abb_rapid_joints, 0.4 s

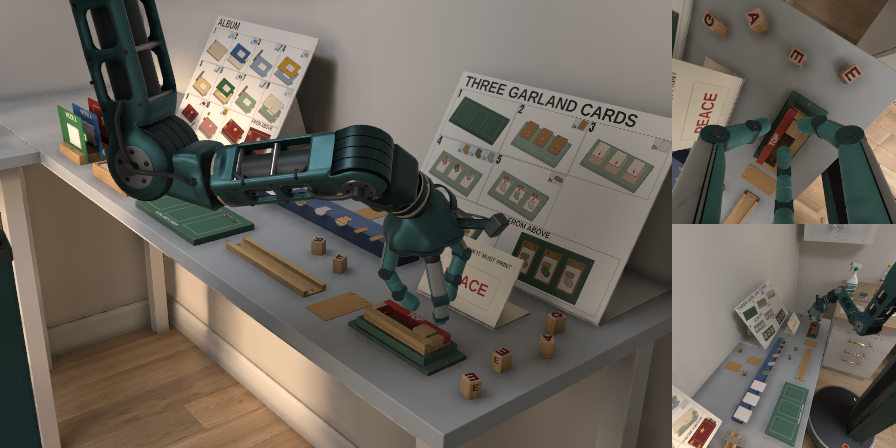R joints 50 4 99 45 -74 121, 406 -227 923, 22 3 -98, -97 -14 -22, 37, tips 0 -27 152, 23 13 152, -23 13 152. Torso joints 811. Base. Camera -149 -966 1406, 45 81 -38, 87 -49 0
MoveAbsJ [49.8,3.7,99.3,44.5,-74.1,120.8], vmax, fine, tool0;
g_MoveTo 37.0;
Set_thumb [0.0,-27.0,152.2];
Set_index [23.4,13.5,152.3];
Set_middle [-22.8,13.2,152.4];
Set_torso [811.0];
Set_base [0.0,0.0,0.0];

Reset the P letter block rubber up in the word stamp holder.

MoveAbsJ [49.9,3.6,97.8,45.4,-73.1,119.0], vmax, fine, tool0;
g_MoveTo 36.5;
Set_thumb [0.0,-26.4,152.0];
Set_index [23.2,13.8,151.8];
Set_middle [-22.4,12.6,151.8];
